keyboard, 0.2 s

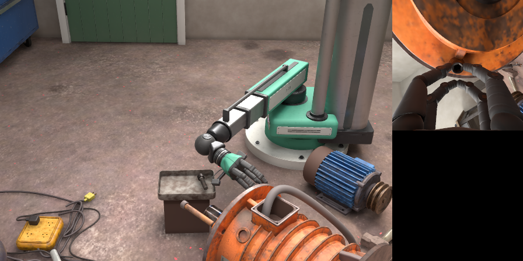R 190 882 1143, 68 16 -72, 27 85 45, 17, tips 19 -16 146, 18 17 146, -18 4 144, -18 -7 144. Camera 1184, 0 51 86, 100 1 0

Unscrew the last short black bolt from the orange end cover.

> d1 f4 w1 k9 q3 j11 x15 thumb 1 -7 3 index 0 10 5 middle 0 8 4 ring 0 -6 3
